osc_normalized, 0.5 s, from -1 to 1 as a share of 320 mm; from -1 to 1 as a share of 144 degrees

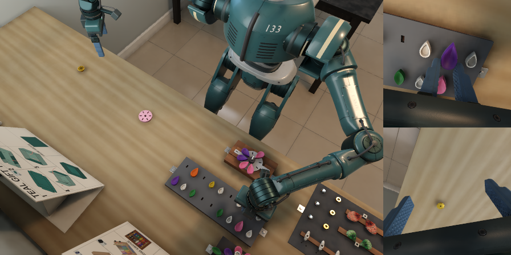R 360 -481 216, 1 0 -100, 76 65 1, 110. L 524 287 50, 0 0 -100, -2 100 0, 21. Base. Camera 806 255 962, -40 -29 -87, -59 81 1

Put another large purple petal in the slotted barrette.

[0.000, 0.000, 0.000, 0.000, 0.000, 0.000, -1.00, -0.196, -0.048, 0.068, -0.001, 0.000, 0.200, 0.71, 0.000, 0.000, 0.000]
